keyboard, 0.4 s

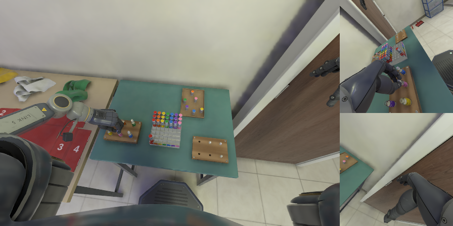R 466 344 299, 0 100 0, 12 0 99, 96, tips 15 -12 123, 21 106 124, 4 106 125, -13 107 122, -28 104 102. L -241 607 276, 9 100 1, -99 9 -13, 0, tips 16 -40 124, 24 -57 126, 7 -53 125, -10 -43 56, -22 -42 50. Base. Head 7 59. Camera 1555, 0 86 52, 100 0 0

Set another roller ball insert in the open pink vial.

R> d1 L> d3 f1 w1 k1 j4 index 0 2 0 middle 0 -1 1
